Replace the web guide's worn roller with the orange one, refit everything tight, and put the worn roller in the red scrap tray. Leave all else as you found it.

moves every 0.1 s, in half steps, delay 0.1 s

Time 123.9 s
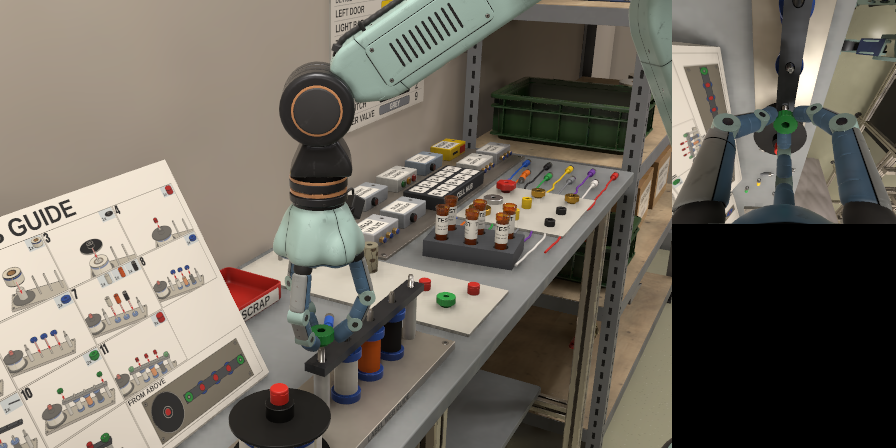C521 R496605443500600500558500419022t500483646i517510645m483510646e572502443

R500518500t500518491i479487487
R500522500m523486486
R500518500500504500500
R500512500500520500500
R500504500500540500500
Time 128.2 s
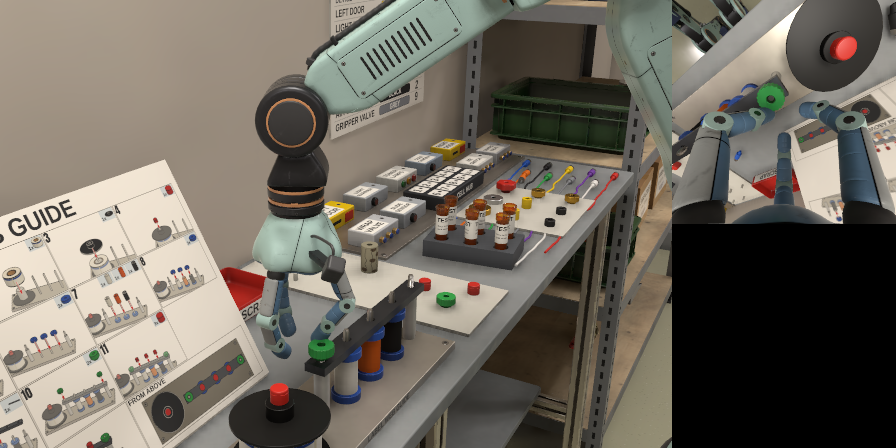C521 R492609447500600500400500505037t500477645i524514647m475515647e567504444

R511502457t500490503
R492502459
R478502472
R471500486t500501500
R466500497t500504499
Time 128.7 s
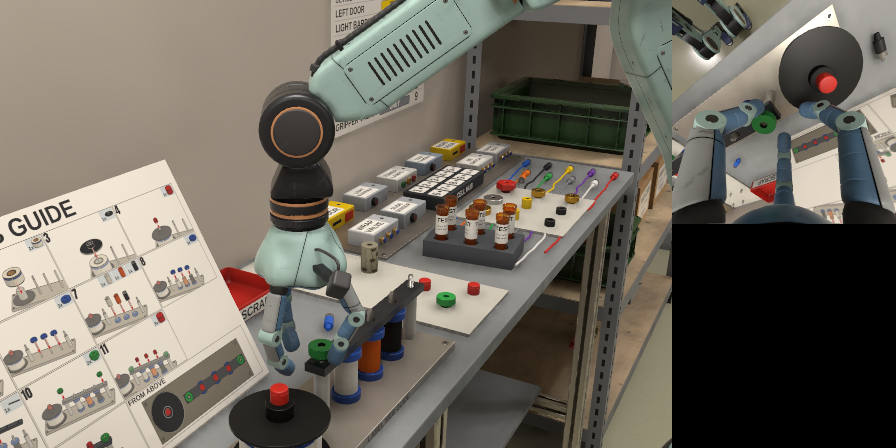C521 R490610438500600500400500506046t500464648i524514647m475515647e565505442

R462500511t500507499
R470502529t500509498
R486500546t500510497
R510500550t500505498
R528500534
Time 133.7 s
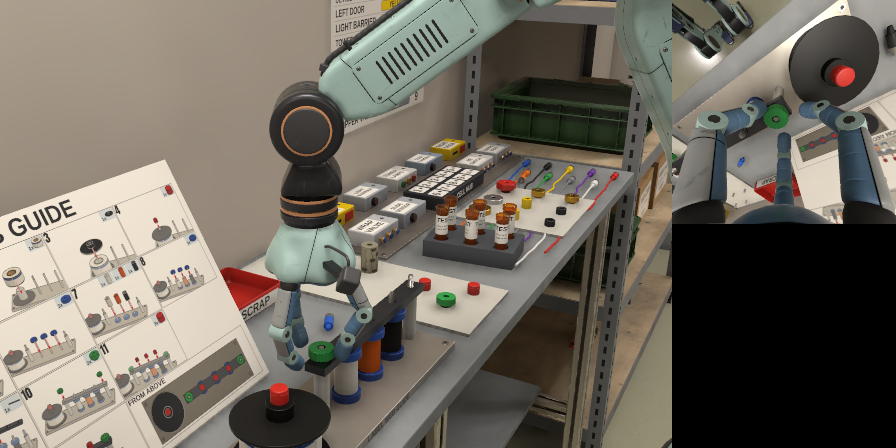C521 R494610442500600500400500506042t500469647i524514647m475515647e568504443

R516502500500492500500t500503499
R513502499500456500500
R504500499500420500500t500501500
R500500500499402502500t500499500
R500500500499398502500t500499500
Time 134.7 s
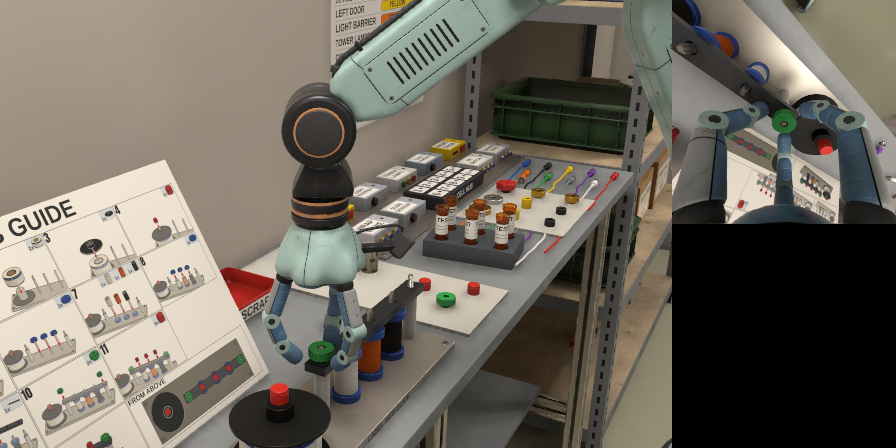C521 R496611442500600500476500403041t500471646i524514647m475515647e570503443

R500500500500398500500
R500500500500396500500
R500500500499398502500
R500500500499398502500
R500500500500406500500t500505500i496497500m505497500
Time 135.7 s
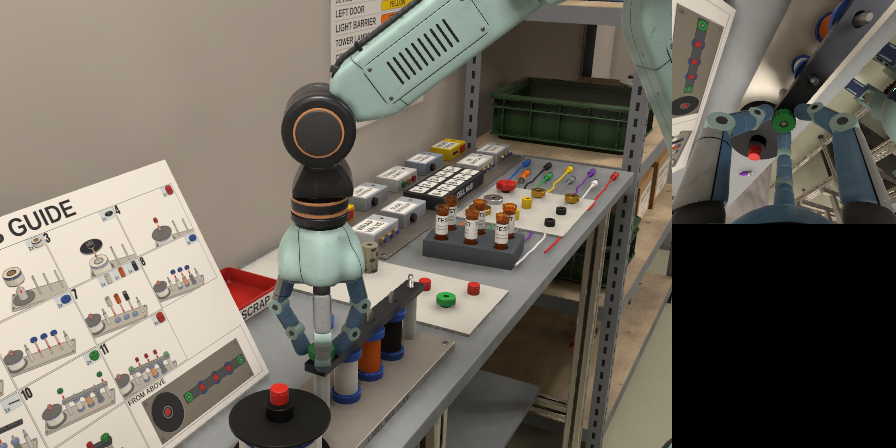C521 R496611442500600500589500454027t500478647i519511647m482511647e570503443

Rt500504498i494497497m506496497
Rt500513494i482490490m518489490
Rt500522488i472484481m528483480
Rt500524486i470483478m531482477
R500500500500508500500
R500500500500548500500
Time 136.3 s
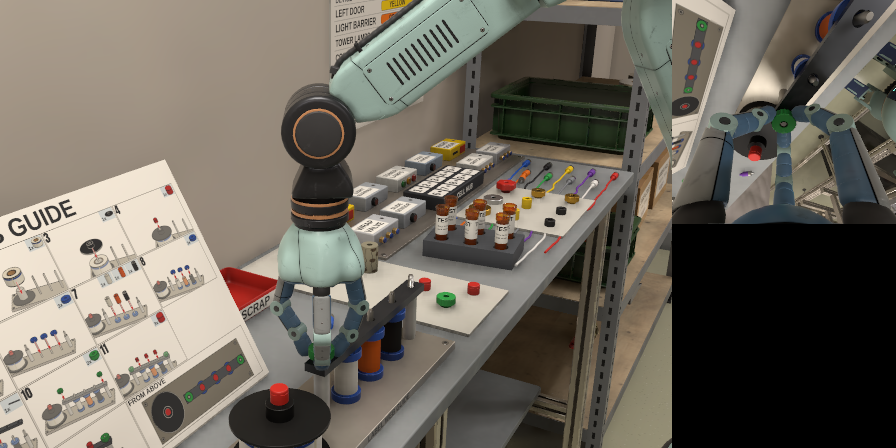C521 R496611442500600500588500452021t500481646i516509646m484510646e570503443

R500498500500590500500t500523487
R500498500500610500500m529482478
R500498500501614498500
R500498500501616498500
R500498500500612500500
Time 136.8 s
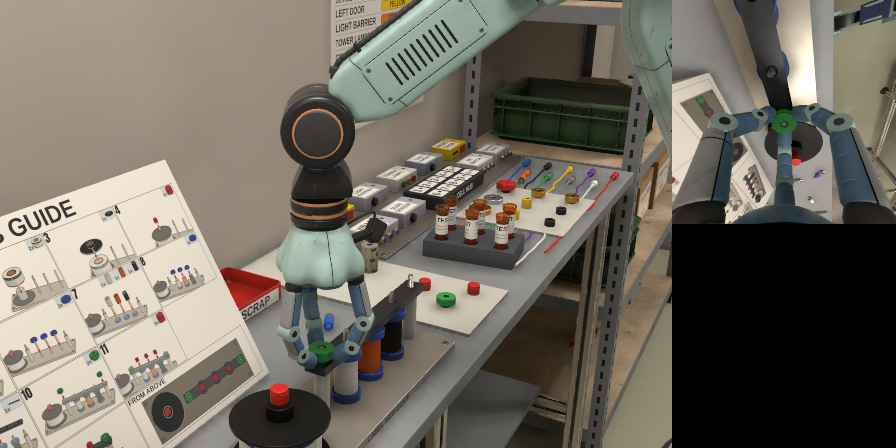C521 R496611442500600500509500400021t500481646i517509646m485510646e569503443

R500498500500614500500
R500498500500614500500
R500498500501614498500
R500498500501612498500
R500498500501614498500
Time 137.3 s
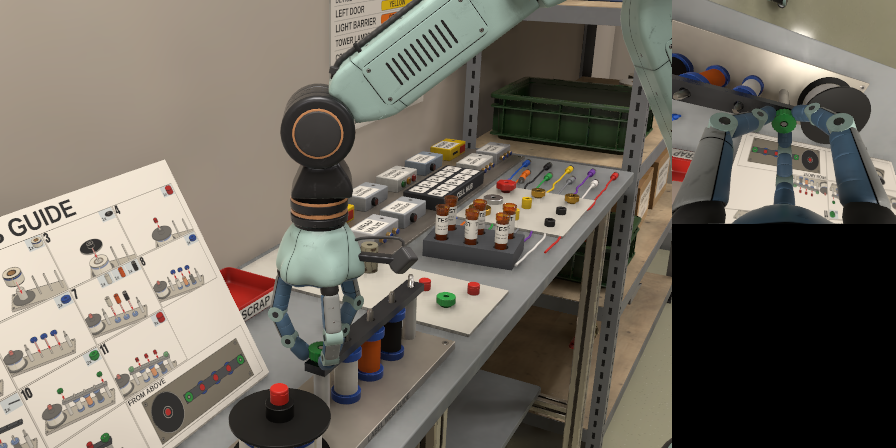C521 R496611442500600500423500436021t500481646i517509646m485510646e570503443

R500498500500614500500
R500498500500614500500
R500498500500614500500
R500498500501614498500
R501498498501612498500i468487478m525477479
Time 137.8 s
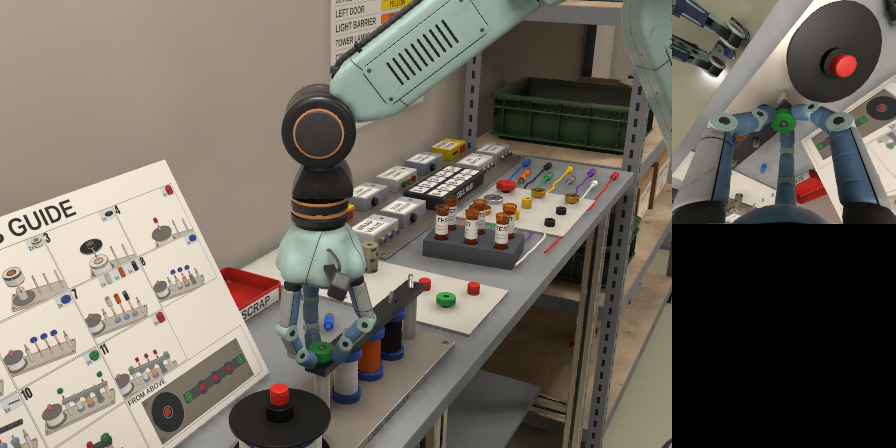C521 R496611442500600500412500547022t500481646i518507646m487513646e570503443

R501498498501614498500
R501498498500614500500
R501498498500614500500
R498498499501614498500
R498498499501616498500m525478479
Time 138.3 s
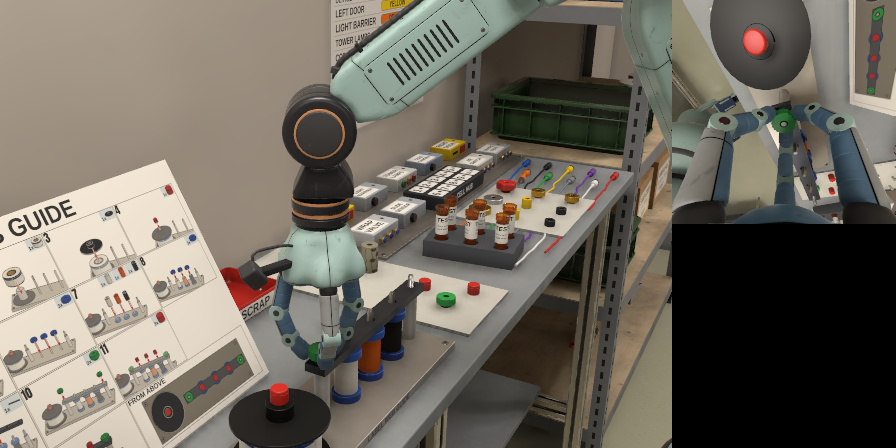C521 R496611442500600500501500600021t500481646i517508646m486511646e569503443

R498498499502606501500
R498498499502564501500
R498498499500524500500i467488478m525476479
hold
hold
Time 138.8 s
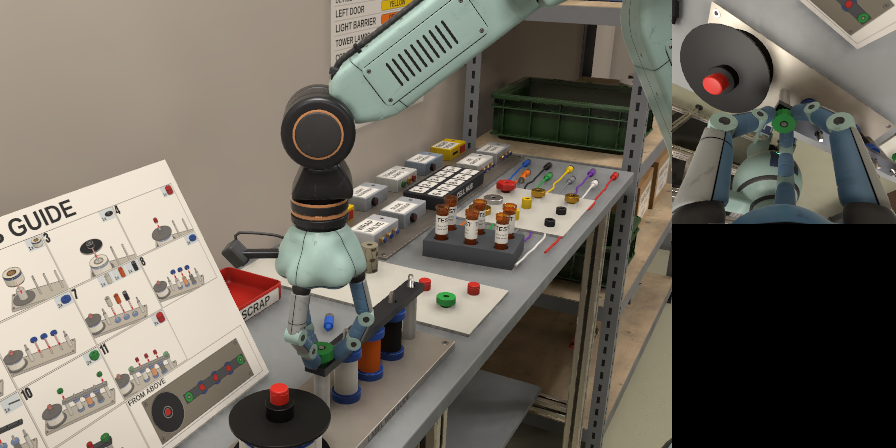C521 R496611442500600500550500587021t500481646i517508646m486512646e570503443

R498498499500524500500m524475479
R498498499500546500500
R498498499500534500500
Rt501523487i465492478m522473479
hold
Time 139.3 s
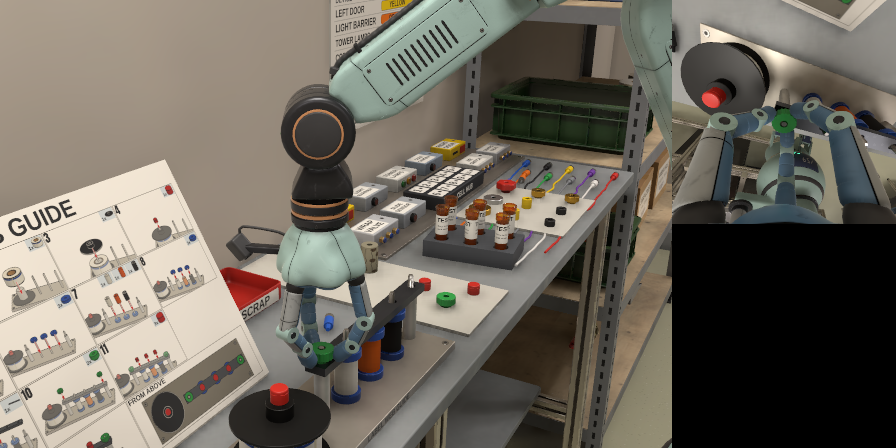C521 R496611442500600500567500574022t500481646i519505646m487513646e570503443

hold
Rt500512495i481494491m514486491
Rt500499500i500499500m501500500
Rt500498500i502501500m498501500
Rt500496500i503502500m496501500
Rt500493500i506505500m491502500
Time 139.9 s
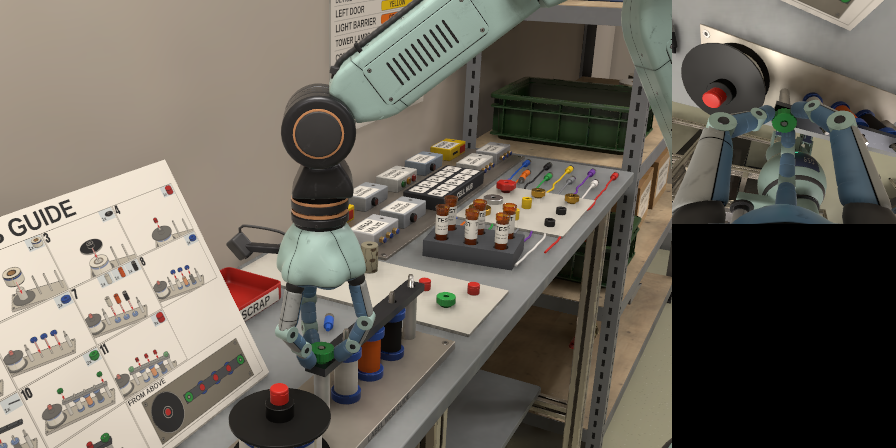C521 R496611442500600500568500574027t500479646i521507647m485515647e570503443

Rt500493500i505506500m490501500
Rt500496500i503505500m492500500
Ri500503500m496499500
R500492500i500502500m499499500
R502478501
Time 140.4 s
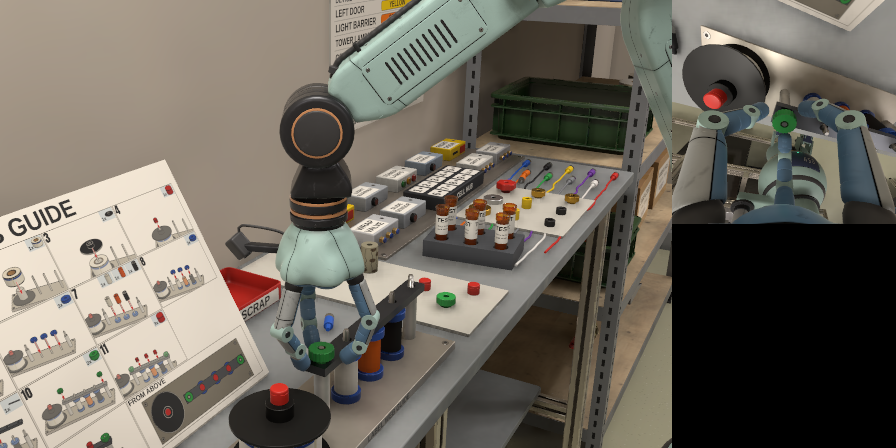C521 R496611442500600500568500574041t500472646i525513647m475515646e569503443

R509466513i500501500
R521460532
R534464559500494500500
R549478583500484500500t500500501
R557490598500464500500
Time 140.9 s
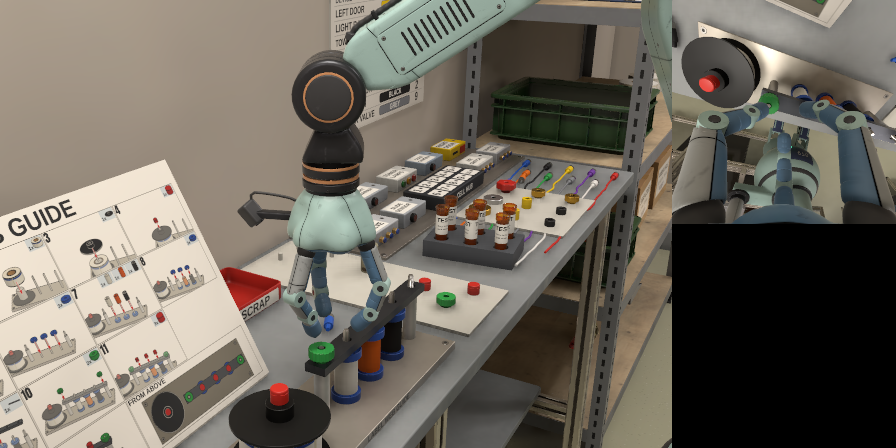C521 R500602449500600500566500575041t500472646i525514647m475515646e577500444

R559496600500434500500
R561500601502414501500
R561500601502410501500
R562504603502408501500
R560508602502408501500
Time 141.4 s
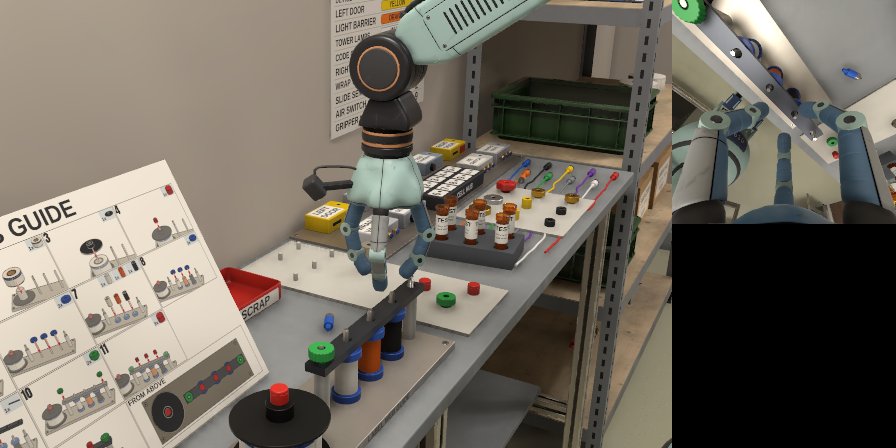C521 R516601476499600499511501599041t500472647i525514647m475515646e586498446

R562514605502406499500
R560520602502408499500
R559532600502408501500
R554548593502408501500
R548560579504412499500
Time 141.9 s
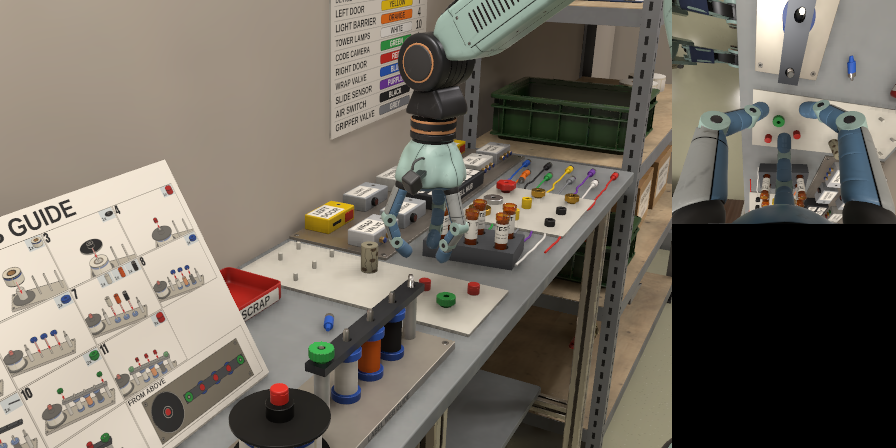C521 R533606504499600499431500573041t500472647i525514647m475515646e585499452

R534570559504424499500
R520566534502442501500
R509552515502466501500
R503534505502484499500
hold
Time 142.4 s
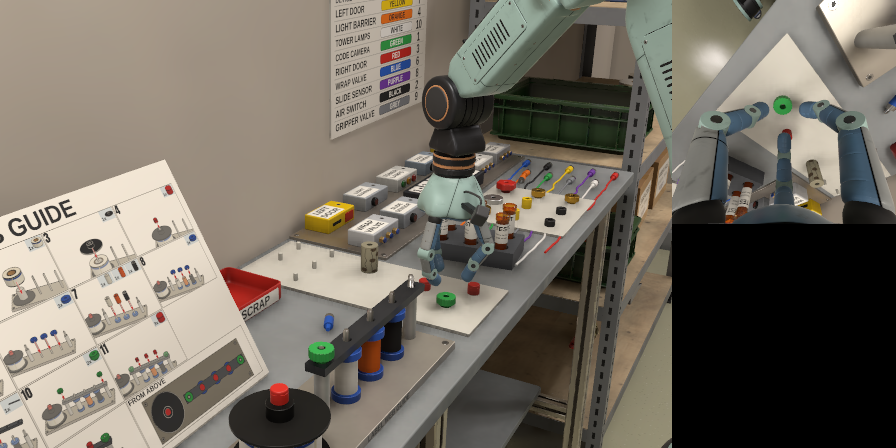C521 R541622517499600499402500520041t500472647i525514647m475515646e579504464

R500502500
hold
hold
R499518502
R499534502
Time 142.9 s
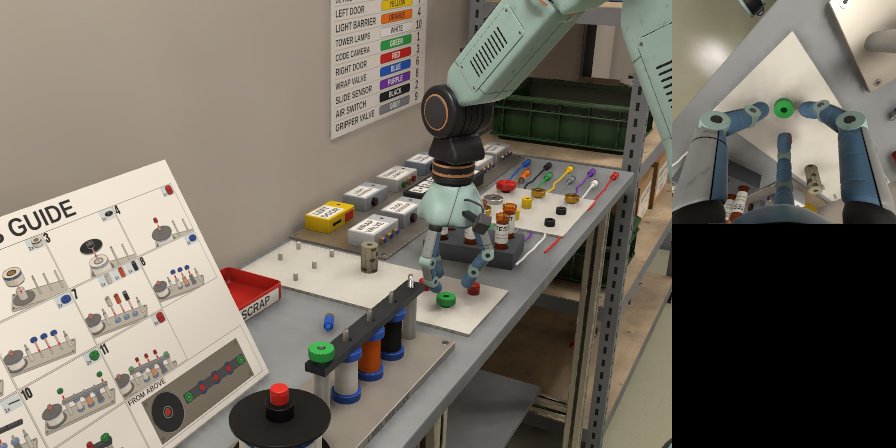C521 R541624518500600500402500518041t500472647i525514647m475515646e578504464

R500536500
R500530500
R500516500
hold
hold
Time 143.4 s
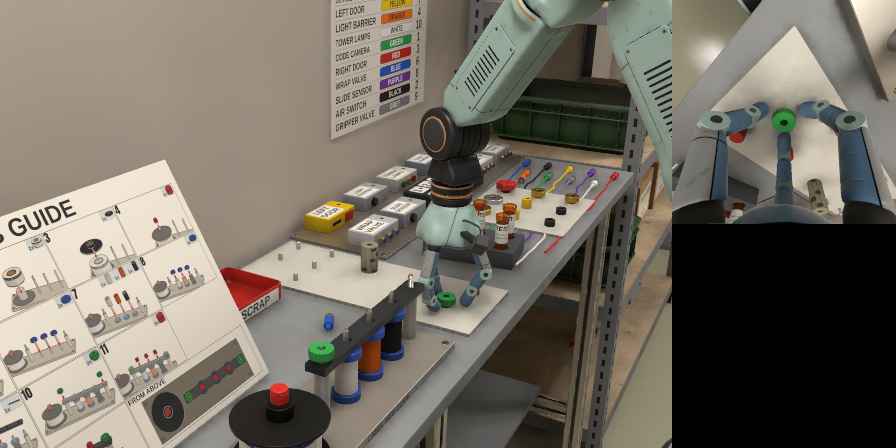C521 R541631518500600500402500518041t500472647i525514647m475515646e575507468

Rt500506500i496498500m504497500
hold
R500502500t500506500i496498500m504497500
Rt500506500i496497500m504498500
R500500500t500506500i496497500m504498500
Rt500506500i496497500m504498500
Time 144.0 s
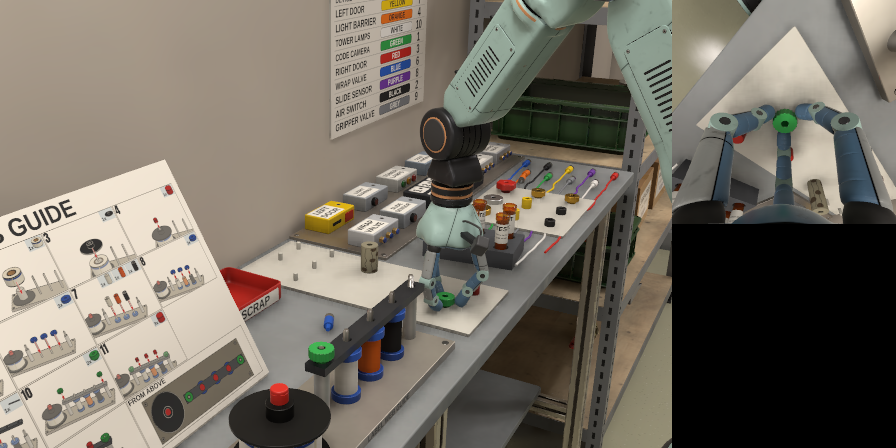C521 R541631518500600500402500518027t500480647i520511647m480511647e575507468

Rt500501499i499500500m502499500
Rt500507496i491495496m508495496
Rt500514493i483490491m516490491
Rt500518491i478487487m522487487
R500494500m521488488
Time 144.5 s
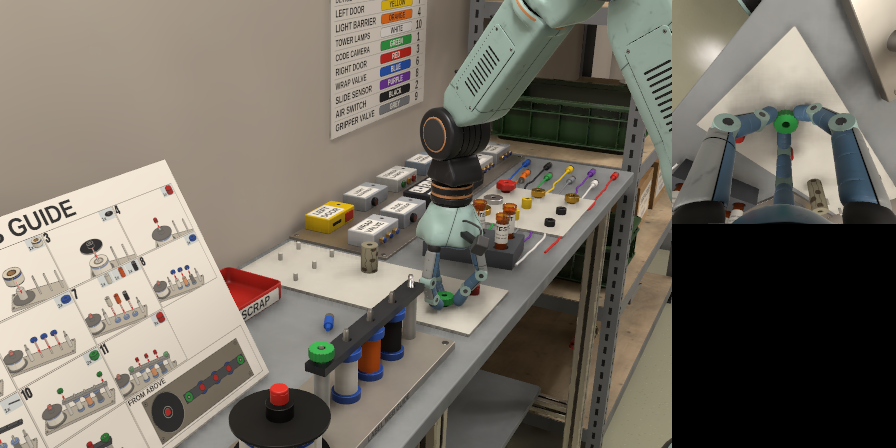C521 R541631518500600500402500518022t500483646i518510646m482510646e575507468

R500486500
R500478500
R500472500
R500476500
R500488500
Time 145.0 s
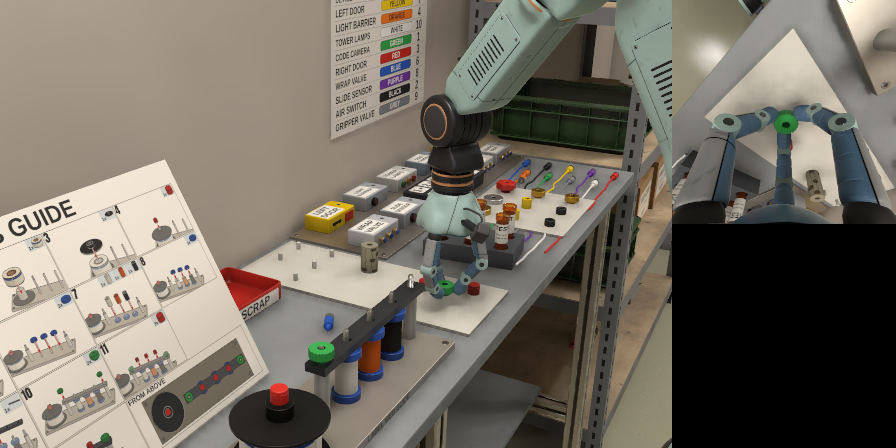C521 R541626518500600500402500518022t500483646i518510646m483510646e577505466

hold
R500500500
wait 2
R500486500
R498468499500496500500
R497452495500478500500
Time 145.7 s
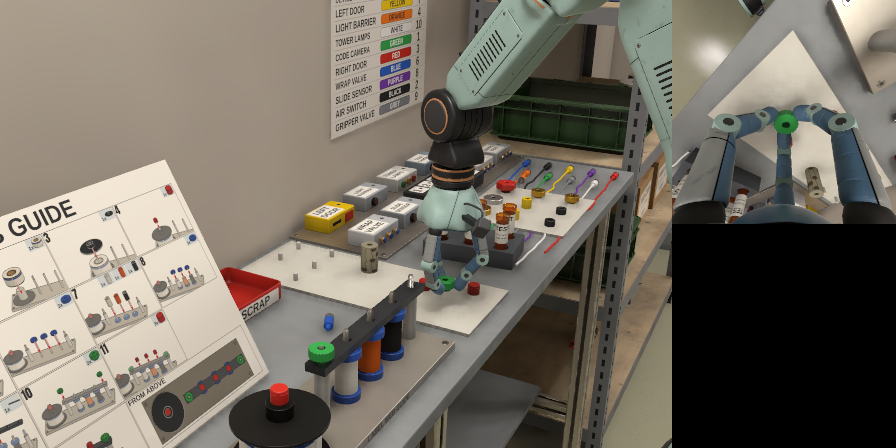C521 R541623518500600500402500517022t500483646i518510646m483510646e579504464

R496442493500458500500
R493440488500432500500
R488440482500412500500
R482446473500404500500
R478454465500402500500
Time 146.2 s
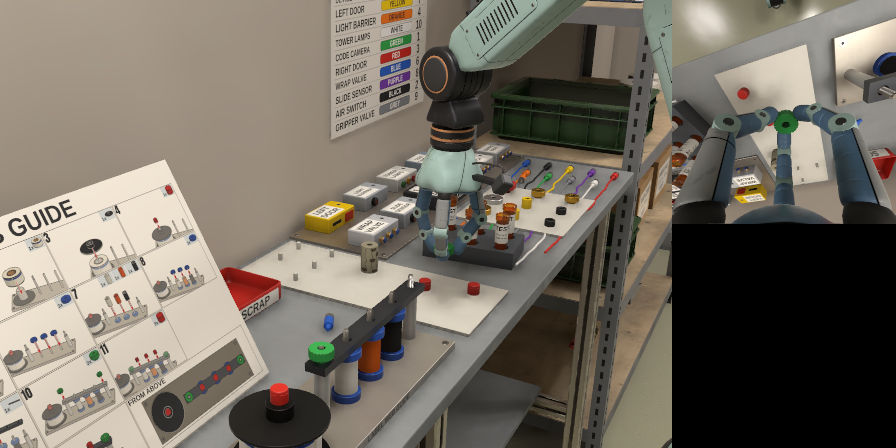C521 R538607514500600501408500460022t500483646i518510646m483510646e584500455

R474468458500402500500
R469480451498402499500
R466492448498404499500
R465498445499402502500
R467506446499404502500
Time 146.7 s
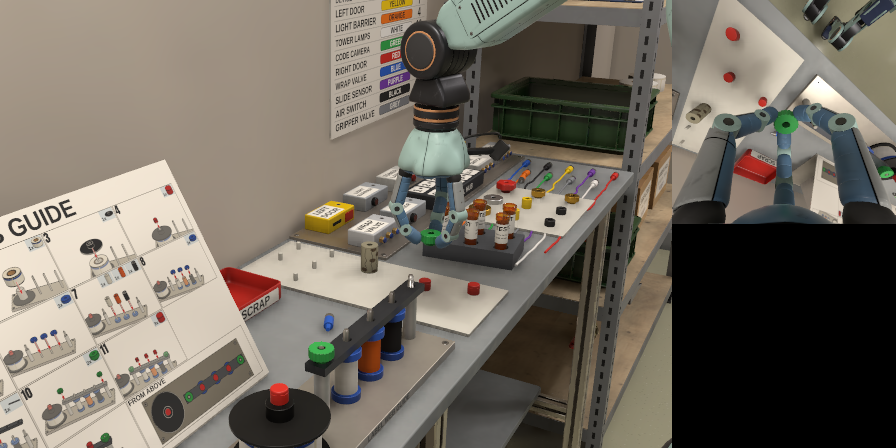C521 R532601503500600500469500405022t500483646i518510646m483510646e586498450

R470512449500408500500
R479518463500434500500
R487520480498464501500
R494514490498484501500
R499506498
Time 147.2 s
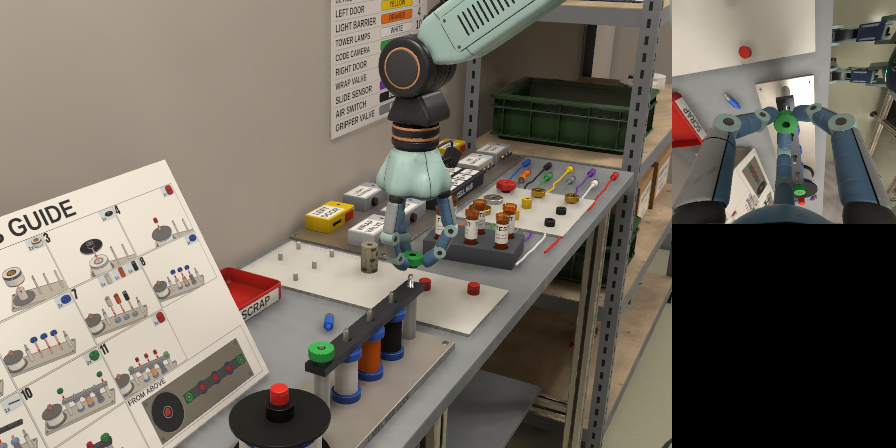C521 R525605492500600500537500407022t500483646i518510646m483510646e585498449

Rt500516492i479487487
hold
R500502500t500517491i478486486m522488487
R500508500t500518491m523487486
R500516500i477486486
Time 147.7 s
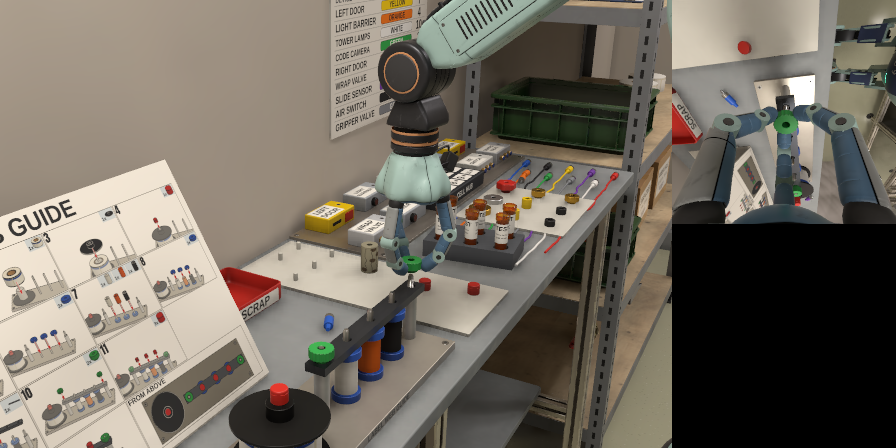C521 R524606491500600500539500408022t500483646i518510646m483510646e585498449

R500520500i477486485
R500520500500504500500
R500512500500520500500
R502504501500540500500
R502500501500564500500
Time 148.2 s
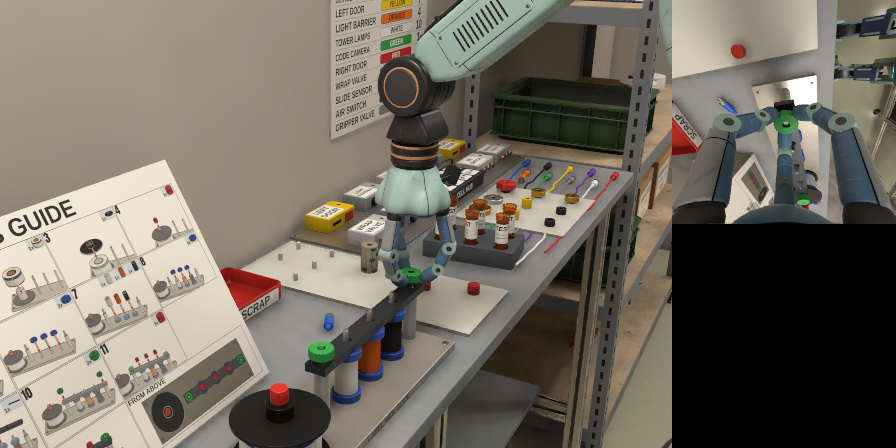C521 R525610491500600500529500404022t500483646i518509646m483511646e583499450

R502502501500584500500
R502502501501598498500
R502500501501608498500
R502500499500612500500
R502502499500614500500
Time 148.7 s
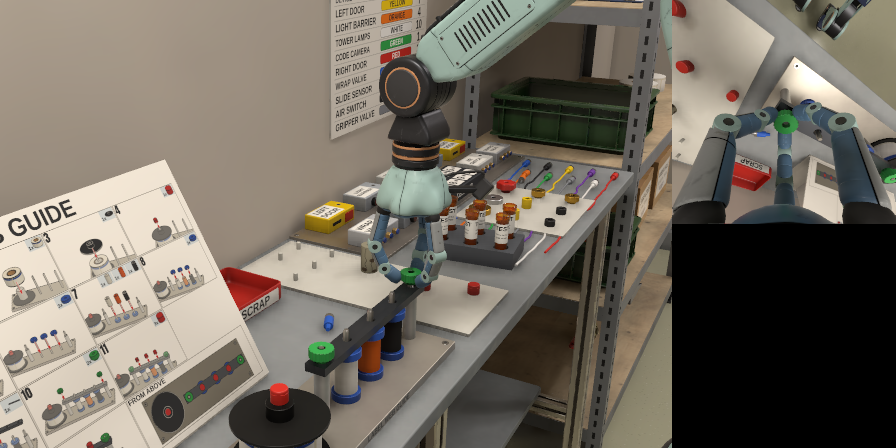C521 R525610491500600501436500423022t500483646i518509646m483511646e584499450

R502500499498614499500
R501500498498614499500
R501500498500614500500
R501500498500604500500i476488486m522486486
R501500498498564499500
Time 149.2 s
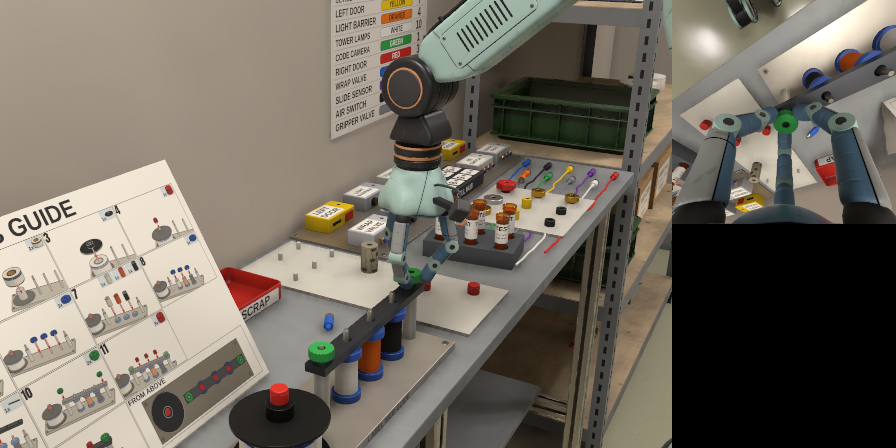C521 R525610491500600500400500508022t500483646i518509646m483511646e584499450

R500500500498524499500
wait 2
Rt500514493i482490490m517489490
Rt500505498i493496497m506496497
Rt500499500i501500500m499501500
Rt500497500i502501500m497502500
Rt500495500i504502500m496502500
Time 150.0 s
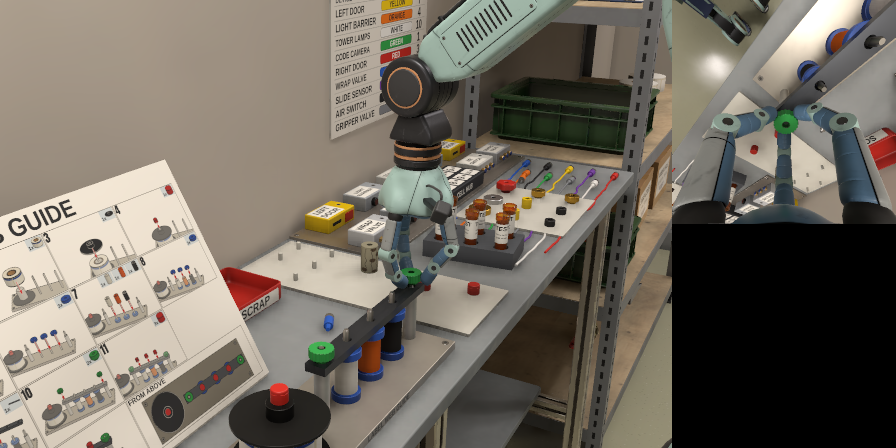C521 R525610491500600500404500527025t500482647i519511646m481511646e584499450

Rt500489500i507505500m492504500
Rt500491500i507504500m495503500
Rt500495500i503502500m497501500
R498500499
R485498500i499499500
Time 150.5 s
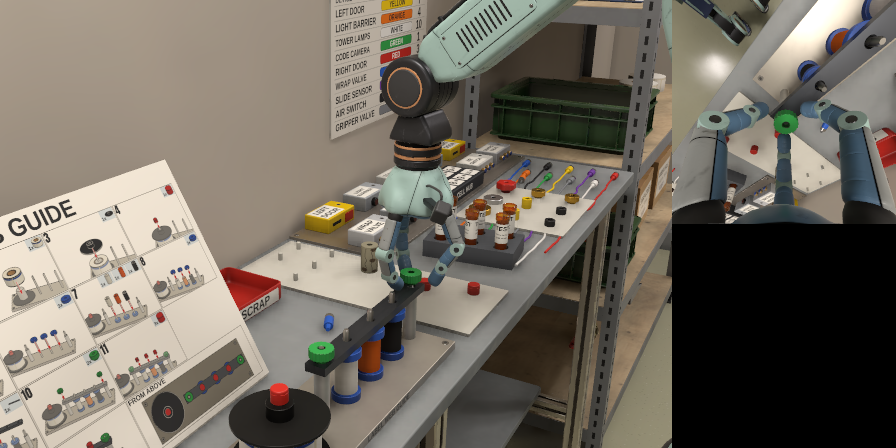C521 R525610491500600500404500527042t500471647i526515646m475514646e584499450

R473496499
R473498491
R477500486
R471500490
R465500499t500505499
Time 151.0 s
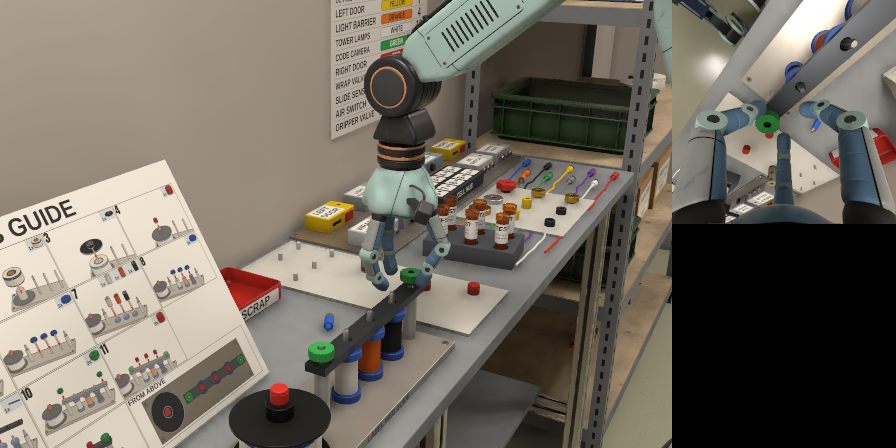C521 R519609488500600500404500527044t500467648i525514646m475514646e580500451

R463500513
R470502529t500508498
R487502542t500508497
R508500548502498501500
R527500532
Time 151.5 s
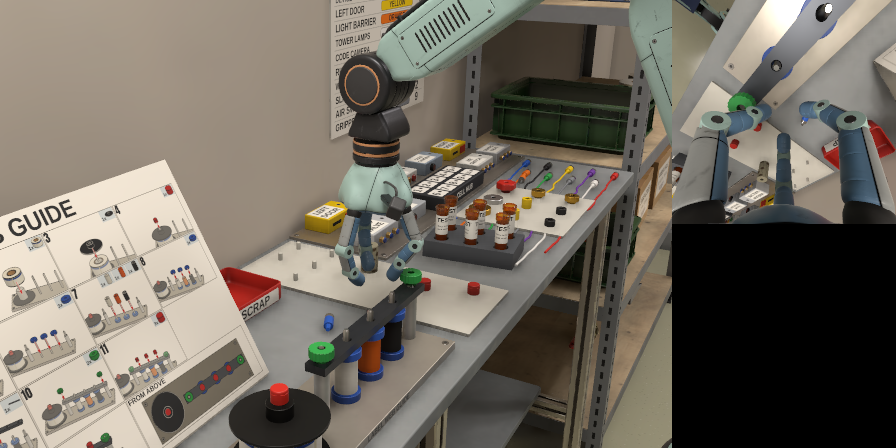C521 R514609496500600500404500528038t500476645i525514646m475514646e576502455

R536500513t500498501
R536500497t500496502
R531502483t500493503
R523502469t500489504
R513502460t500489504
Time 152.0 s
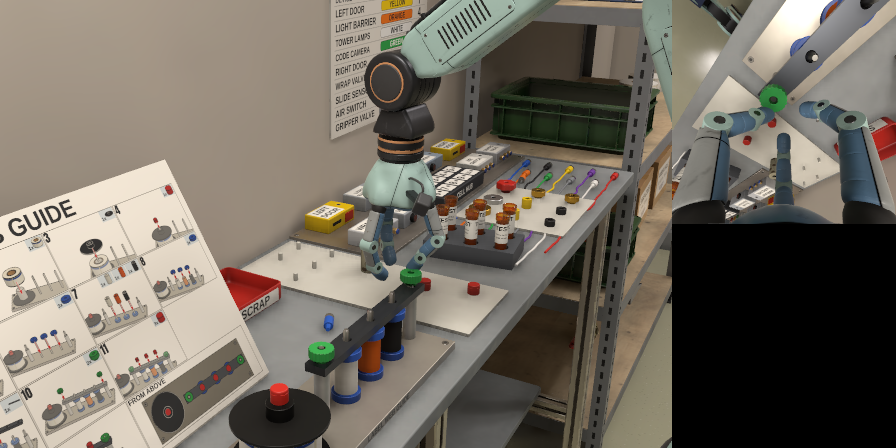C521 R521609497500600501404500527037t500478644i525514646m475514646e580501453

R493502455t500492502
R478500467
R469500486t500500499
R468502498t500502499
R466500512t500505499
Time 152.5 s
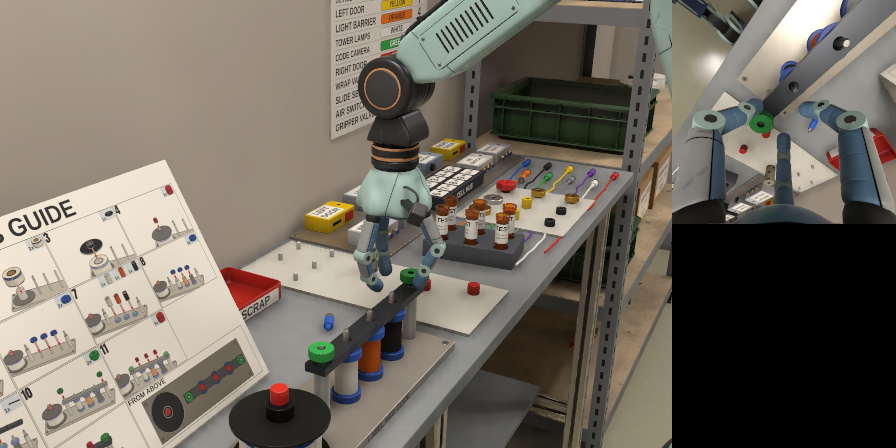C521 R517610488500600500404500527047t500463648i525514646m475514646e579500452

R470500527t500509498
R485500542t500511498
R505500553t500512498
R528500542t500505499
R539502516
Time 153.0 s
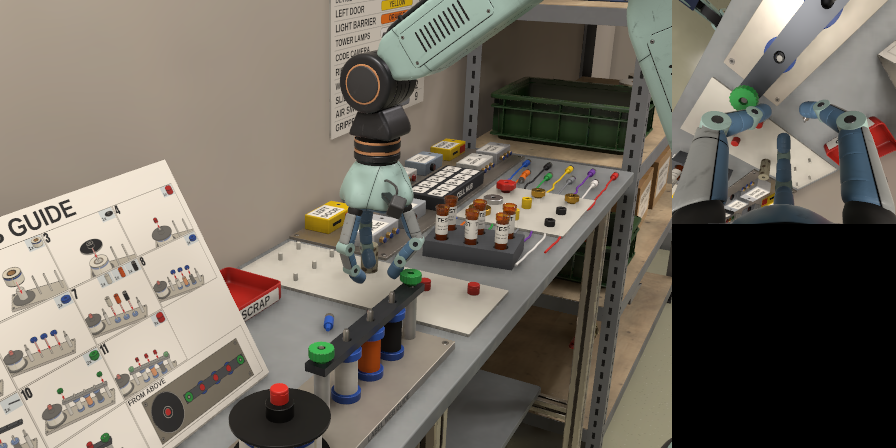C521 R514610496500600500404500529039t500475646i525514646m475514646e576502455

R538500496t500497501
R531500483t500493502
R525502469t500489503
R513502460t500487503
R494502453t500489503
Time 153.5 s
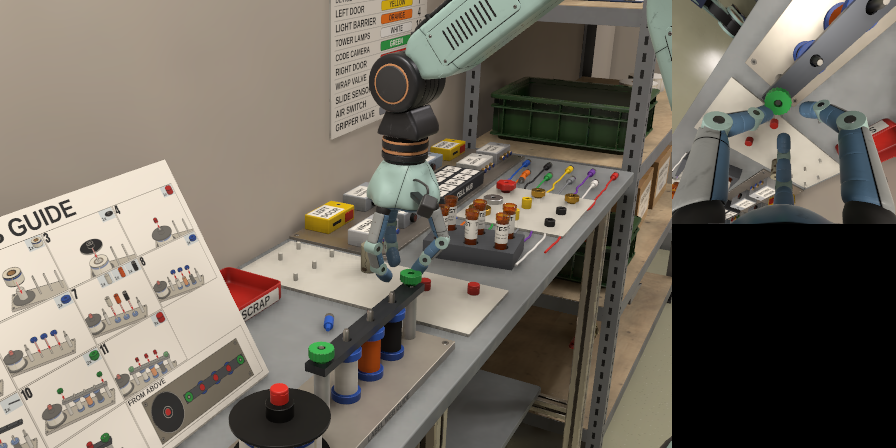C521 R522610495500600500404500527040t500474646i525514646m475514646e581500453

R476500465
R469500486
R468502498t500501500
R466502512t500505499
R468500527t500508499
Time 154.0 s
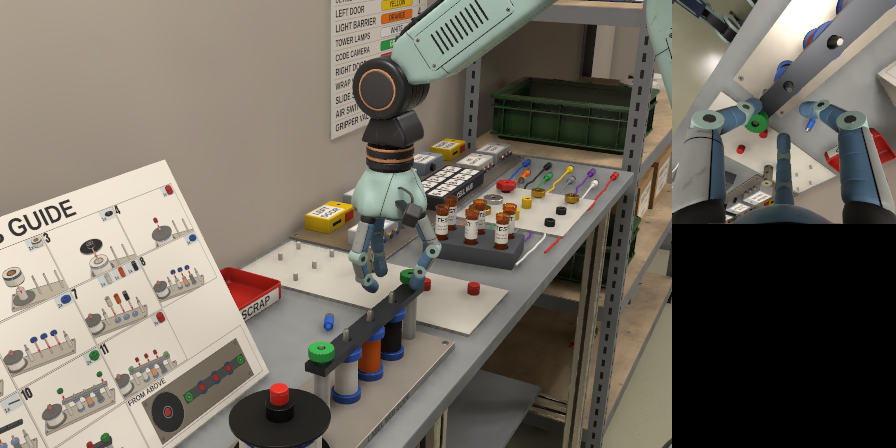C521 R516610488500600500404500527047t500463648i525514646m475514646e579500452

R485500542t500510498
R507500551t500510498
R529500541t500503499
R539502516
R536502495t500497501
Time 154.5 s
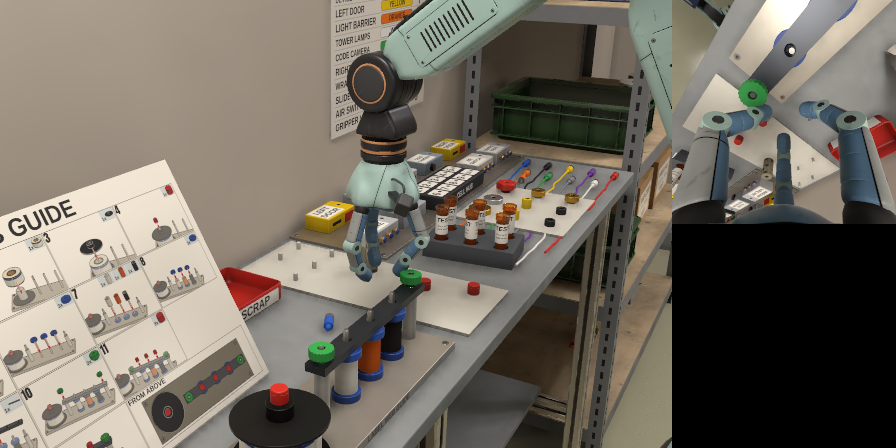C521 R517610497500600500404500528037t500478644i525514646m475514646e577502455

R531502483t500494502
R525500469t500490503
R516500461t500488504
R506502462t500488504
Rt500495501
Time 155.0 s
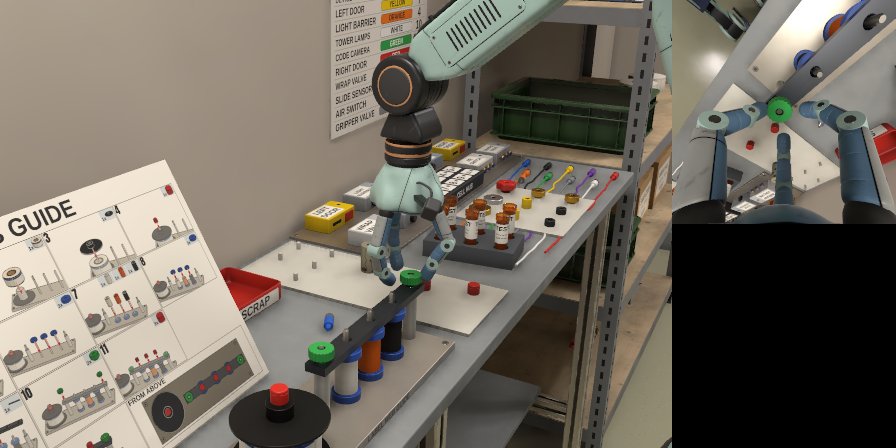C521 R523610492500600500404500527043t500469647i525514646m475514646e582500452

Rt500499500
Rt500503499
Rt500504499
Rt500504499
R495500495t500504499
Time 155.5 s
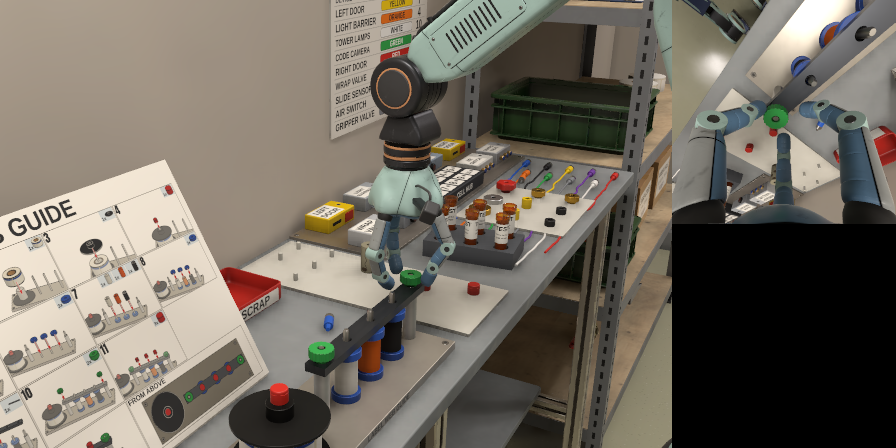C521 R522610491500600500404500527043t500469647i525514646m475514646e582500451

R486500484t500504499
R474500481
R464500488t500506498
R462500504t500507498
R465500522t500508498
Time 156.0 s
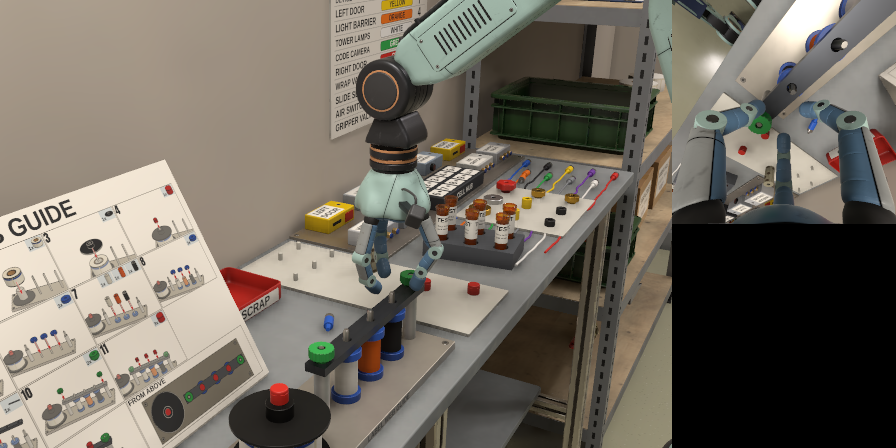C521 R517610488500600500404500528044t500467648i525514646m475514646e580500451

R478500538t500509497
R496500547t500506498
R517502538t500501500
R530500520t500498501
R536500503t500496501
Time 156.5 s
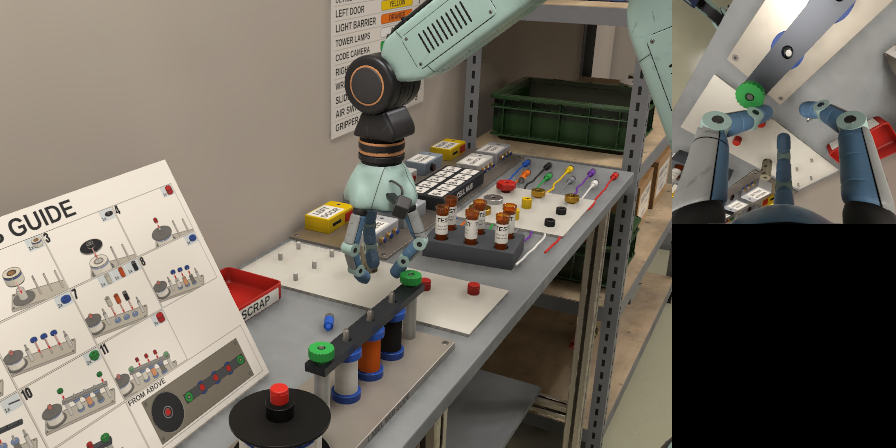C521 R515610497500600500404500528037t500477645i525514646m475514646e576503455

R536502489t500494502
R529502477t500490503
R518500463t500489504
R506502462t500490503
R497502479t500495501
